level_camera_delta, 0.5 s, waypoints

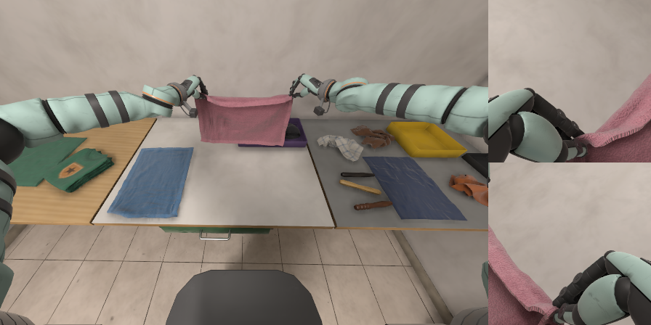R 175 281 581, -40 74 54, -43 -68 60, 0, tips 9 30 105, 17 37 104, 3 44 107. L -145 281 575, 24 74 63, -27 67 -69, 0, tips 12 -32 105, 18 -45 106, 3 -45 106. Base. Head 0 45. Camera 1436, 0 75 66, 100 0 0

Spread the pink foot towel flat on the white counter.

R493521524502500501500t511543473i498478485m502482489 L493522524502499499499t507459473i497529483m501515491 B500500500 E500500
